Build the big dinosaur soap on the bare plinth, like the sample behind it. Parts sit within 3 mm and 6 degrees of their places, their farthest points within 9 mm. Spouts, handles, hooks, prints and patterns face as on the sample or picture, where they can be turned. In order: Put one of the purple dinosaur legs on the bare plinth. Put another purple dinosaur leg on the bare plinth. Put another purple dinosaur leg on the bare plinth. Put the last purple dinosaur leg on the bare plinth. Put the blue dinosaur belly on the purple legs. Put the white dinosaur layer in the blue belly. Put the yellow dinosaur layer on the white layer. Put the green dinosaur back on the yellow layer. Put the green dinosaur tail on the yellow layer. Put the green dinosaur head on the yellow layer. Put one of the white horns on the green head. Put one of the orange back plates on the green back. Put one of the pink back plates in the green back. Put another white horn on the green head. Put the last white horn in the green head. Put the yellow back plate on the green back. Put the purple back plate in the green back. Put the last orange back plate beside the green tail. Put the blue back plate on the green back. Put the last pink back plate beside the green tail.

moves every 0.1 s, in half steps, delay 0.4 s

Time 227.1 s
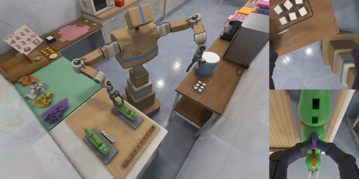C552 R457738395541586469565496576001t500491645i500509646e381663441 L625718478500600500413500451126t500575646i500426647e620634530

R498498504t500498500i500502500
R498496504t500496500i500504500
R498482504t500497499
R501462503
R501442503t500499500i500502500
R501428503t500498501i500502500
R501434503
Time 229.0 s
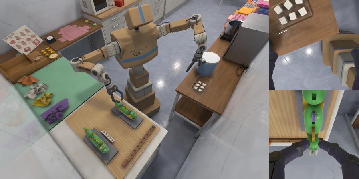C552 R457721395541586470565496576014t500484646i500515646e381660442 L625718477500600500413500451126t500575646i500426647e620634530

B537485541
B543484547
B544483548
B545483550
B542484547
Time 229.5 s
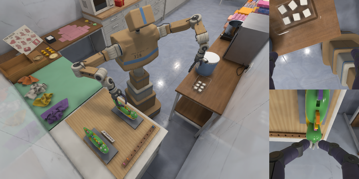C552 R470721380543586473558496582014t500484646i500515646e393660415 L631718477500600500417500444126t500575646i500426647e621635528

B540485544
B534487538
B529489532
B520492522
B512495513
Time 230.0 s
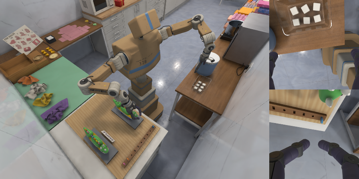C552 R498721356547586481544496590014t500484646i500515646e413660383 L641718478500600500427500431126t500575646i500426647e623634527

hold
hold
hold
hold
hold
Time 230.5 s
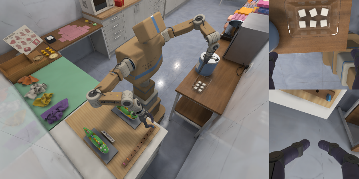C552 R518721344549586485535496594014t500484646i500515646e430660362 L648718479500600500435500424126t500575646i500426647e625634527

R493506484
R483514467500502500500
R472524447503506503500
R464534431503510508500
R453544416505514513500
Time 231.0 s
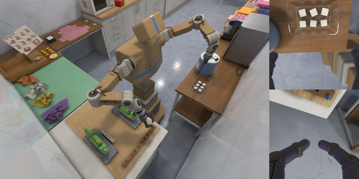C552 R518721344549586485535496594014t500484646i500515646e430660361 L648718479500600500435500424126t500575646i500426647e625634526

R444548410505518513500
R435552410507520516500
R429550416505520515500
R420552421504522517500
R417550429504522517500
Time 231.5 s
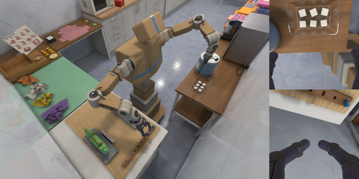C552 R510729329543589485541495591014t500484646i500515646e431661361 L648718479500600500435500424126t500575646i500426647e625634526

R413550434502520516500e535502484
R415544443501518513500
R425534456501512509500
R441526471500508506500
R460516481
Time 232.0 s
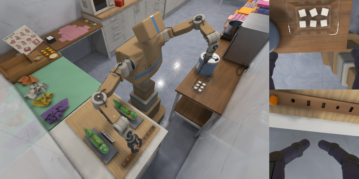C552 R490744306528595485557496582014t500484646i500515646e437663358 L648718479500600500435500424126t500575646i500426647e625634526

R478508491
hold
R497498503
hold
hold
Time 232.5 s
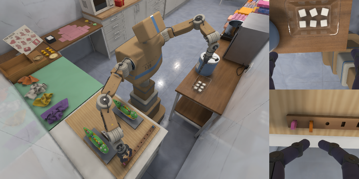C552 R473753295520597484565499576014t500484646i500515646e443665356 L648718479500600500435500424126t500575646i500426647e625634526

hold
hold
R502496505
hold
R501496503
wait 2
R498510506
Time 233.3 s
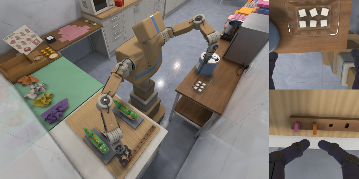C552 R471754294519597483565500576014t500484646i500515646e443665355 L648718479500600500435500424126t500575646i500426647e625634526

R494522508500498500500
R495530507
R498528506
R498522504
R498514504
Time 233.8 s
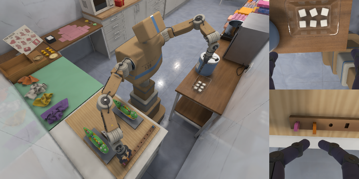C552 R471755294519597484565500576014t500484646i500515646e443666355 L648718479500600500435500424126t500575646i500426647e625634526

R500506504
hold
hold
hold
Rt500505500i500496501
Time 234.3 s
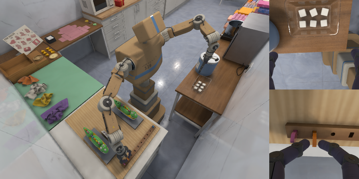C552 R471762295520597484564500577014t500484646i500515646e445669355 L648718479500600500435500424126t500575646i500426647e625634526

hold
Rt500505500i500496500
Rt500505500i500494500
Rt500505500i500494500
Rt500503499i500495498
Rt500508495i500486492
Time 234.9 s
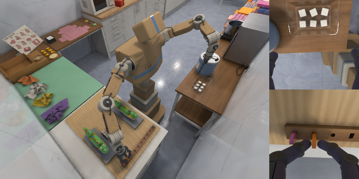C552 R471763295520597484564500577008t500488646i500513647e444669355 L648718479500600500435500424126t500575646i500426647e625634526

Rt500514492i500478487
Rt500516491i500477487
Rt500516492i500478488
hold
hold
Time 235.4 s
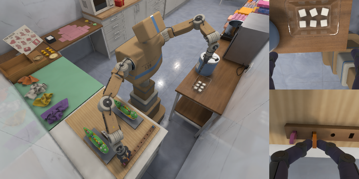C552 R471763295520597484564500577002t500491646i500510647e444669355 L648718479500600500435500424126t500575646i500426647e625634526

R500480504
R501462507
R511448522500498500500
R522446541500494500500
R537442563500484500500
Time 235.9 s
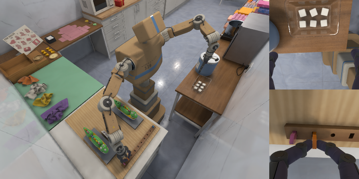C552 R471763295520597484564500577001t500491645i500509646e444669355 L648718479500600500435500424126t500575646i500426647e625634526

R548438578501476498500
R553438587501470498500
R557440593502464501500
R556442595502460501500
R555442592503462499500
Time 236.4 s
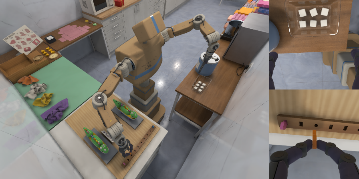C552 R477750304521597485558500581001t500491645i500509646e436664358 L648718479500600500435500424126t500575646i500426647e625634526

R556442595503462499500
R556442595502462501500
R557444593502462501500
R559444594503462499500e536470487
R557444593504466500500e539462484
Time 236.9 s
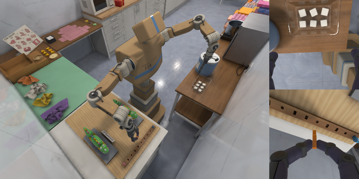C552 R491735328525596492530501595001t500491645i500509646e429662362 L648718479500600500435500424126t500575646i500426647e625634526

R552446589503472499500e544454488
R541456573502482501500e536450491
R533466557e532450496
R521476539504496500500e524464499
R512486522
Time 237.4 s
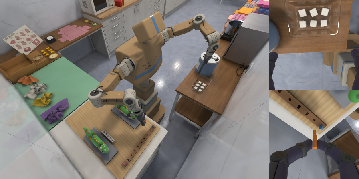C552 R506721351526597499499501600001t500491645i500509646e435656359 L648718479500600500435500424126t500575646i500426647e625634526

R504492510
hold
hold
hold
hold
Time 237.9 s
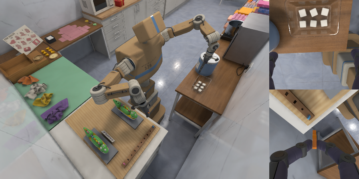C552 R512714361526597502492500600001t500491645i500509646e441647358 L648718479500600500435500424126t500575646i500426647e625634526

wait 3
B499501496
B496504484
B492508468
B489512452
R498496506 B486515440
B484517433
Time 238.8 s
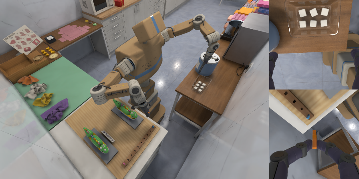C552 R512714361526596502493500600001t500491645i500509646e440646359 L648718479500600500434500424126t500575646i500426647e625634526

B484518430
B484518432
B486515440
B489512453
B493508469
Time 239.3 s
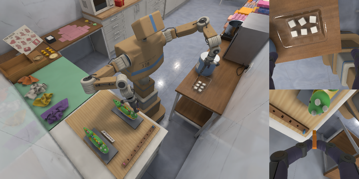C552 R490714371526596498510500599001t500491645i500509646e420647381 L645718463500600500422500437126t500575646i500426647e631634514

B497504485
B501502488
B504505477
B507509460
B509512446
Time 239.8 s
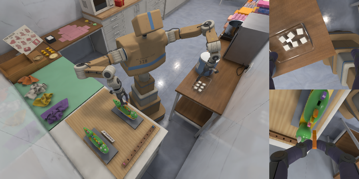C552 R470714387525596492529500596001t500491645i500509646e402647410 L639718447500600500411500453126t500575646i500426647e635634498

B511514437
B512515430
B512515431
B511514435
B509512446
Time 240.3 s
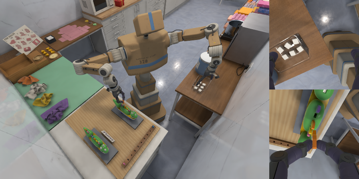C552 R462715391524596490540500592001t500491645i500509646e397646422 L637718432500600500407500464126t500575646i500426647e638634484

B507509457
B505506475
hold
hold
hold
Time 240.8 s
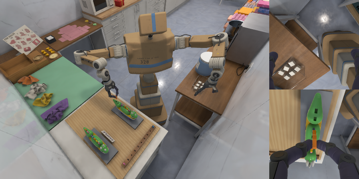C552 R447715403521596484560500580001t500491645i500509646e391647449 L626718401500600500401500487126t500575646i500426647e640634452

hold
hold
L501498503
hold
hold
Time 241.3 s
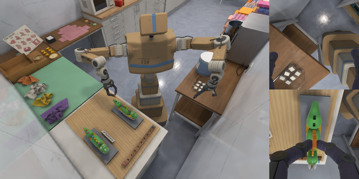C552 R444714406521596483564500577001t500491645i500509646e391647454 L624718396500600500400500491126t500575646i500426647e640634446

R500510504
R498524506
R498538506
R498546506502502501500
R498546504
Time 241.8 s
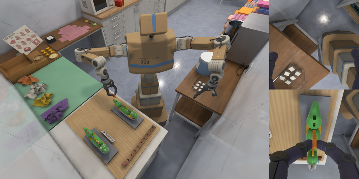C552 R444715406521596483564500577001t500491645i500509646e391647453 L624718396500600500400500491126t500575646i500426647e640634446

R498536504
R500524504
R500512504
R501502503
hold
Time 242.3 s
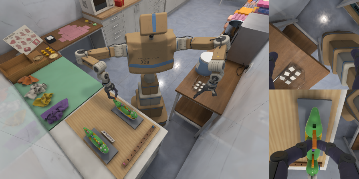C552 R444726406520597485564499577001t500491645i500509646e390651452 L624718396500600500400500491126t500575646i500426647e640634446

hold
R501500503
R501504503501500498500
R502506501
R500506500
R499506502
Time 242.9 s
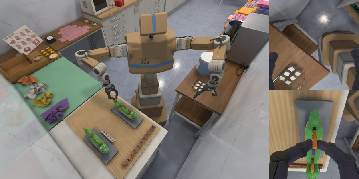C552 R443729406520597484564499576001t500491645i500509646e390652452 L624718396500600500400500491126t500575646i500426647e640634446

R501508503
R501508503
R501508503
R501508503
R501508503
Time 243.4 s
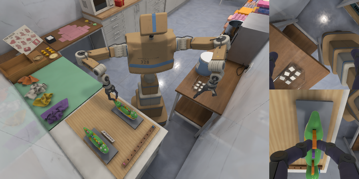C552 R443731406521597485564498576001t500491645i500509646e390653452 L624718396500600500400500491126t500575646i500426647e640634446

R501510503
R500510504
R498508504
hold
R501496503
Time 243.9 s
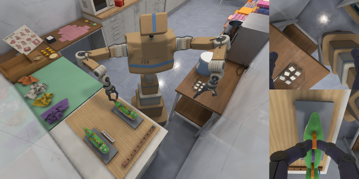C552 R444734406521597485564498576001t500491645i500509646e390654452 L624718396500600500400500491126t500575646i500426647e640634446

hold
R501498503
hold
hold
hold
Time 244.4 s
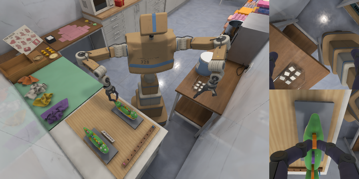C552 R444735406521597485564498576001t500491645i500509646e390655452 L624718396500600500400500491126t500575646i500426647e640634446

Rt500512494i500483492
Rt500504499i500494498
Rt500499500i500501500
Rt500497500i500503500
Rt500496500i500504500
hold
Rt500497500
Rt500498500i500502500
Rt500498500
hold
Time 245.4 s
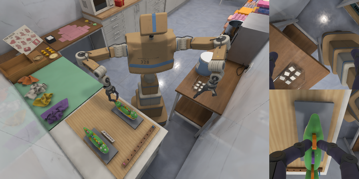C552 R444735406521597485564498576008t500487646i500513646e390655452 L624718396500600500400500491126t500575646i500426647e640634446

R499494502
R501482503
R504468500
R522464488
R542466476501500498500
R568472461499500497500
R584478448497500497500
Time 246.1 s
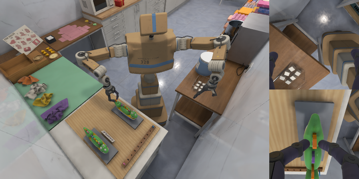C552 R443733406521597485564498576014t500484646i500515646e390654452 L624718396500600500400500491126t500575646i500426647e640634446

R596484440495500496500
R598486441492502492500e575476429
R601488440492502492500
R601486440492500492500
R601488438492500492500
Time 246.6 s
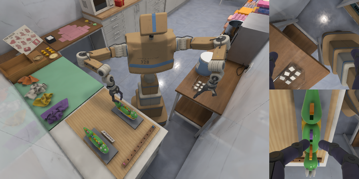C552 R456726398522596484564498577014t500484646i500515646e398647440 L624718396500600500400500491126t500575646i500426647e640634446

R601488438490500492500
R599488439490500492500
R596490440490500492500
R591494442492500492500
R585502446492502492500
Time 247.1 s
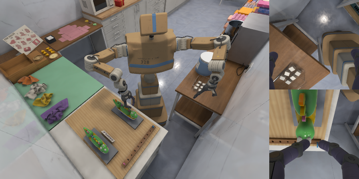C552 R483724381527594479565498576014t500484646i500515646e419643423 L624718396500600500400500491126t500575646i500426647e640634446

R574522453492502492500
R560542460492500494500e563534483
R548568468492500494500
R536584476492500494500
R522598483493502495500
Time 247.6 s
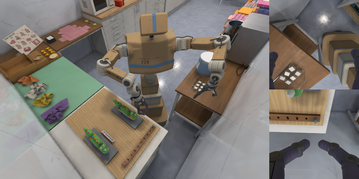C552 R508723365533591474565498576014t500484646i500515646e441646414 L624718396500600500400500491126t500575646i500426647e640634446

R511600489495502496500
R502590494495500496500
R498566499
R495544502
R495524502
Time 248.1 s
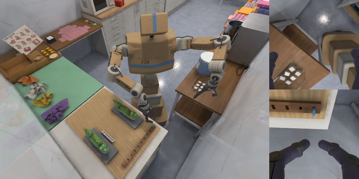C552 R522741357537588469565499576014t500484646i500515646e454659410 L624718396500600500400500491126t500575646i500426647e640634446

R495510502
hold
hold
hold
hold
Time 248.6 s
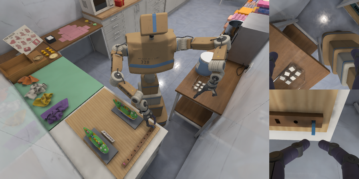C552 R523757356539586468564499576014t500484646i500515646e456671410 L624718396500600500400500491126t500575646i500426647e640634446

hold
R497496503
R495496502
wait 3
R497508503
R498518504499500502500
R498522504
